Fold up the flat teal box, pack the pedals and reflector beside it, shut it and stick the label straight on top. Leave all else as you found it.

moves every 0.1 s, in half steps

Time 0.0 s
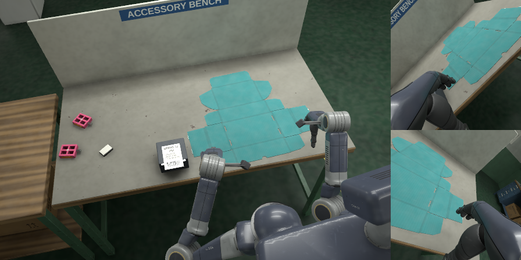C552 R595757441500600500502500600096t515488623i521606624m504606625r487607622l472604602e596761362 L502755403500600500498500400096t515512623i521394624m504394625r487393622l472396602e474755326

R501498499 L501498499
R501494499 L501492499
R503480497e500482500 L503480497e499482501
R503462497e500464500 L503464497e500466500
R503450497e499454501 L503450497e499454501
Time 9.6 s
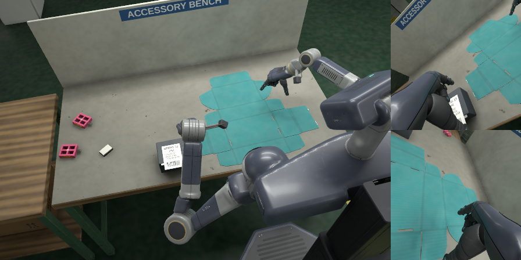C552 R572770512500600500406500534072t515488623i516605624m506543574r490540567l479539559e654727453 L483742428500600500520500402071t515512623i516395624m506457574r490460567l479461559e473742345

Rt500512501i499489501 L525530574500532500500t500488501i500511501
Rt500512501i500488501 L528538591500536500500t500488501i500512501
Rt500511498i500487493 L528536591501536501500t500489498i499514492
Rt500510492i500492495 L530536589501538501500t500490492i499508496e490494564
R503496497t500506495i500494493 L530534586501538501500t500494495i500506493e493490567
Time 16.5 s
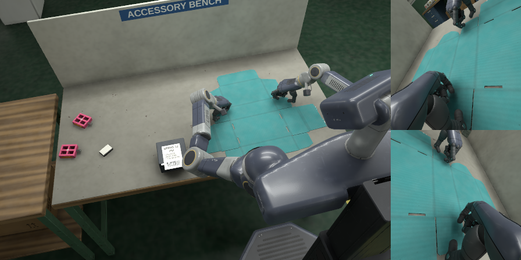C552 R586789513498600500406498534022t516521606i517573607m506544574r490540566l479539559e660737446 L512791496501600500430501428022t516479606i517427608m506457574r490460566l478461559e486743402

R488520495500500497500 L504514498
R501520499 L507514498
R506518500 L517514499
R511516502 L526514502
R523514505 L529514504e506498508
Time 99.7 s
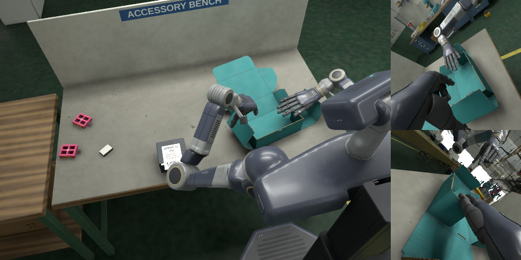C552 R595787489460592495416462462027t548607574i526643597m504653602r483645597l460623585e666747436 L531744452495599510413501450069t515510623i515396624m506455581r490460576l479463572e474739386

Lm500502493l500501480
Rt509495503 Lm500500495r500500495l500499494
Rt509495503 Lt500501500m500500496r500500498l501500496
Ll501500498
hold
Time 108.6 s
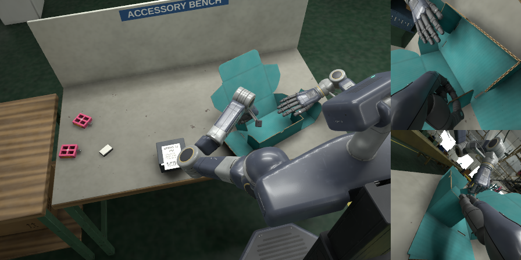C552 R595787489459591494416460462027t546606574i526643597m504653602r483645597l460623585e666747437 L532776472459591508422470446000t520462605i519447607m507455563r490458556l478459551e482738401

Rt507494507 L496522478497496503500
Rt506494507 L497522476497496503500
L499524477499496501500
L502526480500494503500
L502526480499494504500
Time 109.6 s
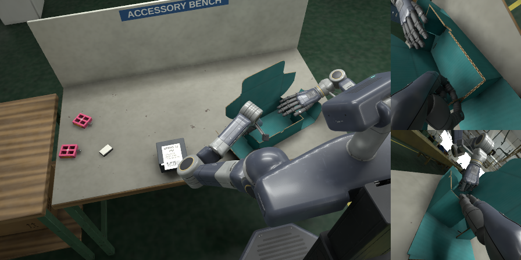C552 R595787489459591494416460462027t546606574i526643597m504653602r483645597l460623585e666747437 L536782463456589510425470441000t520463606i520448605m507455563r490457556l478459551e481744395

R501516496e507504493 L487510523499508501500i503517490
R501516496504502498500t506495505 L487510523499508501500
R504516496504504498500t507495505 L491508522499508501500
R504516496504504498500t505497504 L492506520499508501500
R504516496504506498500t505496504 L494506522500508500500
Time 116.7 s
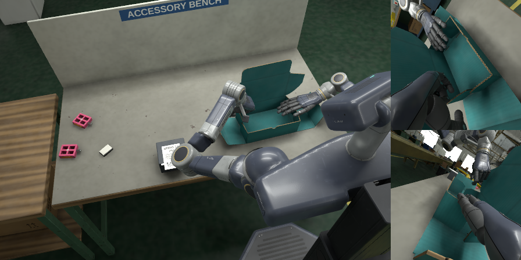C552 R597788484464591478410460484028t550605575i526643597m504653602r483645597l460622586e668748434 L527766476467592520411477462024t516480607i516426607m507456574r490459565l479460559e477733400

Rt501498502 L454486480491506468500r500501501l500501501
Rt500499502l499498502 L451494480494506465500
Rl500495505 L451496480494506465500
Rt501498502l500494506 L451496480493506464500
Rt500499501l500498502 L451496480493506464500e497514470
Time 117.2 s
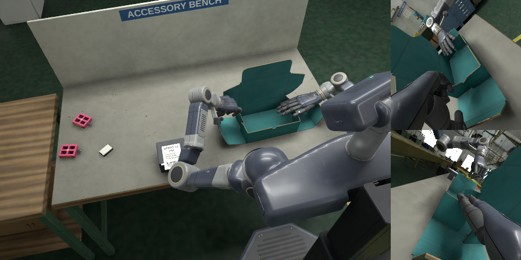C552 R596788484464591479410460483028t550605575i526643597m504653602r483645597l460621588e668748434 L515765469501599515406506468024t516480607i516426607m507456574r490460566l479461560e475740387

Rt501499501l499499500 L451496480494506465500e497510476
Rl499500499 L454498480493506466500t501497500i501504500e501508484
Rl499500499 L464504483494506471500t501496500i501505500
Rl499500499 L473512489496504478500
Rl499499499 L488524495495502487500i499500500
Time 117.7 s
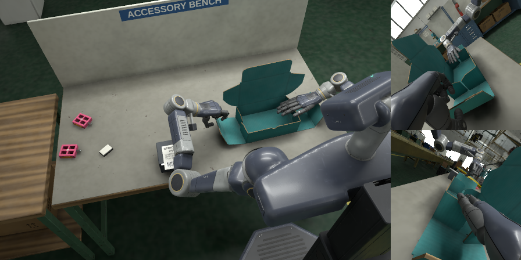C552 R596788484464591479410461483028t551605575i526643597m504653602r483645597l461622587e668748434 L506766465528595510409530471018t517477607i517430607m507456574r490460566l479461560e475743383

Rl499499499 L504534498497502494500t500497499i500503499m500500499r500500499l500500499
Rt500499501l499499498 L511536502499500501500t500499500i500503500m499500500r500499500
Rl499500498 L513530504499500504500t500497500i500505500
Rl499499498 L511520502497500506500t500497500i500504501m500500501l501500500
Rl498501497 L509512502496500510500i501504500
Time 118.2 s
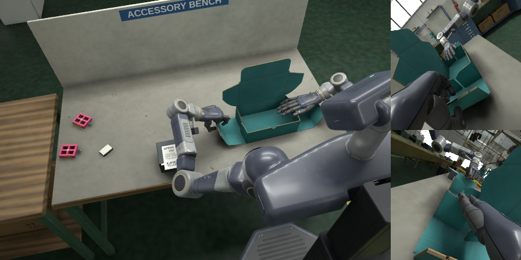C552 R597789484465591477409461484027t549606573i526643597m504653602r483645597l460623583e668748434 L508774465526596508408527471012t517473606i517434608m506456574r490459566l479461559e478746383

Rt501498503l499500500 L510506501498500511500t501497500i501505500
L508504500498500511500t501497500i501505500r500501500
R504516493498500496500l500498503 L508502500498500509500t500497500i500505500
Rt501498504 L507498501498500509500t500497500i500505500
Rl500498504 L507496501498500509500t499502500i500505500
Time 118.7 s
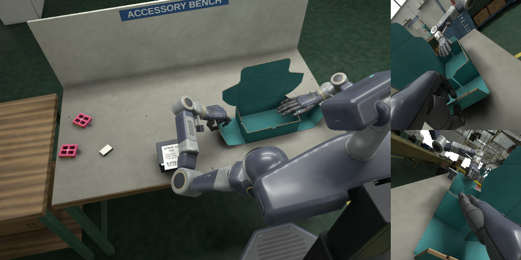C552 R597789484465591477409461485027t549606573i526643597m504653602r483645597l459624582e668748434 L509774466517598505406518470005t517469607i518442608m506456574r490460566l479461559e477745384

R501516493l500498504 L507498501498500509500t500502500i501505500
Rt501497504 L509498502498500509500i501505500e493488507
Rl500497504 L509496502498500509500i500505500
R503518494 L507496501498500509500t501493498i501505497m500500499r500500499
Rt503497503 L510494501498500509500t502484493i503512491m500500497r500500497l500500498
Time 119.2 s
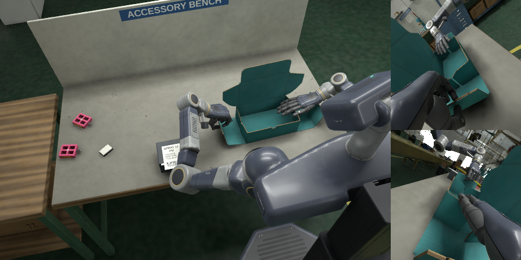C552 R596789484464591477410460484027t549606575i526643597m504653602r483645597l460623584e668748434 L511774466509600503405510470001t518469606i519449607m506456574r490460566l479461559e476742386

Rl499497503 L523480505495500514500t500497499i500501499m499500500r500499500l500499500
L539464508494500519500t501493496i501506498m500500499r500500499l500499499
Rt502498503l499497504 L547460511494500519500t501486492i502511493m500500497r500499498l500499498
Rl499498502 L549462512495498514500t502481489i503515489m500500497r500500497
Rl499498503 L552466512495498512500t502481488r500500497l501500498e505466542
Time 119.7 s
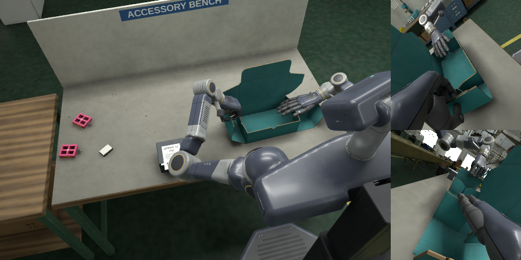C552 R596788484464591478410460484028t550606575i526643597m504653602r483645597l460622585e668748434 L521764468493600498405493470000t518467607i520453606m506454573r490459562l479460556e475735394

Rt501498502 L557472514496500510500i503515487m500500497r500500497l501499498e509468543
Rl499498503 L562482516498500509500t502481487l500499498e516476545
Rl499497503 L563490514498500509500m500500497r500500497l500500498
Rl499498502 L564498515498500509500i504515486m500500497l500500498
Rt501499502 L562502516496500507500t502484491i503512490m500500498r500500498
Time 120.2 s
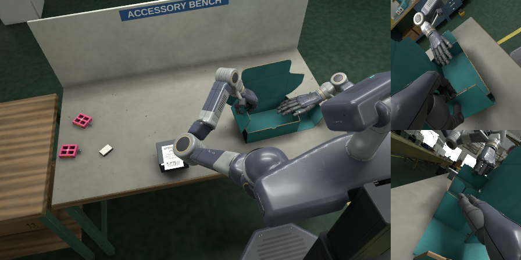C552 R596788484464591478410460484028t549605574i526643597m504653602r483645597l460622586e668748434 L536759472482598495406482471000t518467607i520452607m506451573r490459559l479460553e480727407

Rl499498502 L540504509497500503500t501495497i501505497m500501499r500500501l500499500
Rl499498502 L514502505t500501500i501500500m500502500l500500501
L501500501t500502500i500498500
L497492500t500500499i500500499
L486470498505498483500t500500499i500500499
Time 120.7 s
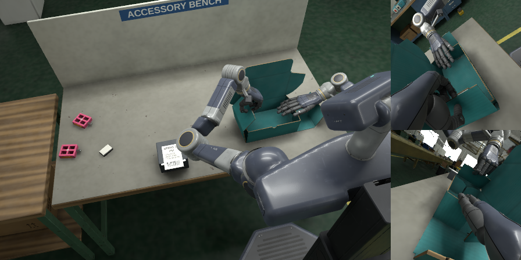C552 R597789484464591478410460484027t549606574i526643597m504653602r483645597l460623585e668748434 L539758473482598495406482471003t518469608i520450608m506452573r490459560l479459554e482726411

L473448494510500468500t500504499i500496500l500500501e473512462
Rt502498503 L458448489512500463500t499513498i498480499m500502500r500500502l500500502
L450460484511500464500t497522502i497473498m500503501r500500504
L442480477511500464500t497518510i496470507m500502500r500500504
Rt501498503 L436496472511500464500t498520516i497475518m500502501l500500502
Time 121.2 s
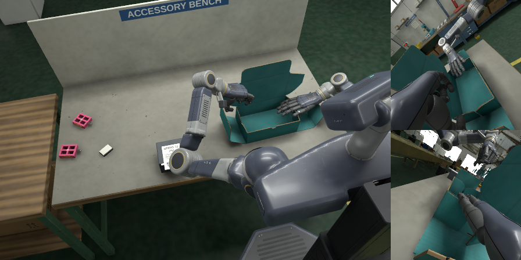C552 R596789484464591478409460484027t550606574i526643597m504653602r483645597l460622585e668748434 L529748470513599505406514470033t516488611i517424608m506455574r491460563l478459556e476733397

Rt502497503 L432504471511500464500t499513514r500500502
L429508468510500466500t501506507e500542443
Rt503497503l500499502 L429508468510502466500t500499502m500501500r500500502l500500501e503536449
L435508470510502466500l501501502e508530461
L461506481506500478500t501499500i500501500
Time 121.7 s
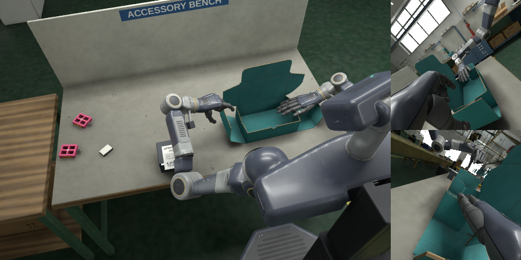C552 R596788484464591478410460484028t551605574i526643597m504653602r483645597l460624584e668748434 L511749462545588515416547474050t515497625i515409625m506456575r491460566l478460558e477745382

Rl500498502 Lt500499500
Lt499500500
Lt499500500
hold
Rt501498502l499498502
hold
Rt501498502 Li500499501
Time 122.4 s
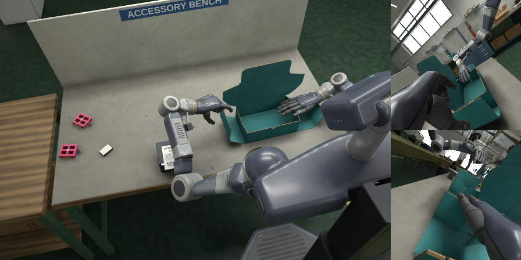C552 R596789484464591477409461484028t550605574i526643597m504653602r483645597l460622585e668748434 L510749461547587515417550474049t515497625i515409625m506456574r491460566l479460559e477746381

Rt500499503 Lt500504500i501495500m500499511r499501504l500501501
Lt500509500i503491500m499486535r499501523l501503513
Lt500513499i505490500m498463547r497474550l499491538
Rt501498502 Lt500511498i505490498m498442538r497446551l495459547
Rl499499501 Li503494499m499457519r498435531l491434529
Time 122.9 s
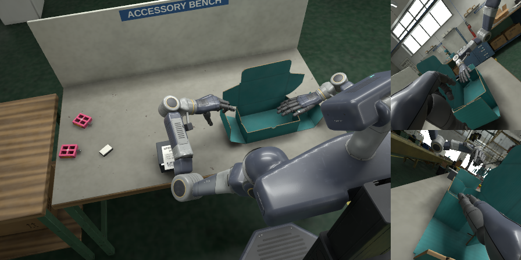C552 R596789484464591478409461484027t549606574i526643597m504653602r483645597l460622585e668748434 L510749461547587515417550474083t515509624i520398625m504424622r488440615l478453597e477746381

Rt502497502 Lm500474502l491443506
Rt501498502 Lm500488499r501480498l498473495
Lr500493498l500491495
Rt501499503 Lm500495500
hold
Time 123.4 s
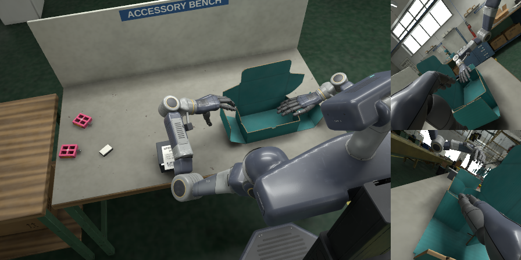C552 R596789484464591477409461484027t548606574i526643597m504653602r483645597l460623585e668748434 L510749461547587515417550474096t515512623i521394624m504395625r488394622l472398604e477746381

Rt500499503
Ll500497498
Rt502498502
hold
Rt503497503l499499502
Rt505496503
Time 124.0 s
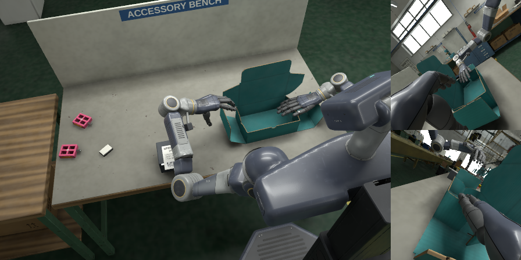C552 R596789484464591478409461484027t549606574i526643597m504653602r483645597l460623585e668748434 L510749461547587515417550474096t515512623i521394624m504394625r487393621l473399604e477746381

hold
Rl499498502
Rt502498503l500497503
Rt502498503
Rt501499502
